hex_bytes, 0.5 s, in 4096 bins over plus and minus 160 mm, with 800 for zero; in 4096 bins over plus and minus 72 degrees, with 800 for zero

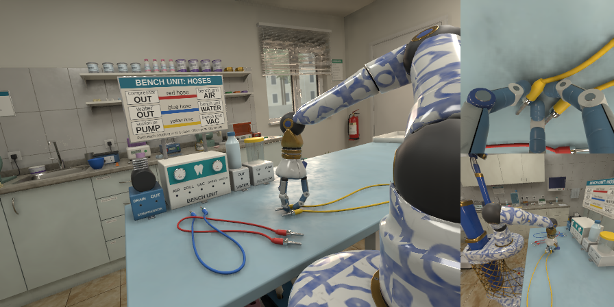R 154 284 632, -12 99 -4, 30 -1 -95, 18, tips 0 -17 147, 14 9 146, -15 9 147. Base. Camera 299, -2 16 99, 99 12 0

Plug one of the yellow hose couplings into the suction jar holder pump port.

82E7FE815800800800F5580082A7CC7A87C97B488F7AF7B1800800800
